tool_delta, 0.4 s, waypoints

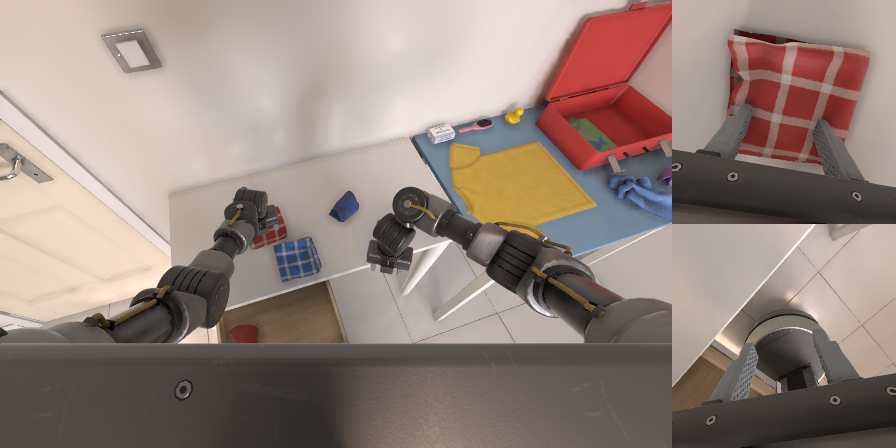R 144 793 309, 6 100 -2, 97 -7 -25, 60. L -235 847 468, -6 99 16, 94 0 34, 66. Base. Head 0 60. Camera 1625, 0 87 50, 100 0 0

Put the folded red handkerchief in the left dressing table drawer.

R500501500501500500500 L500500505500500500497 B500500500
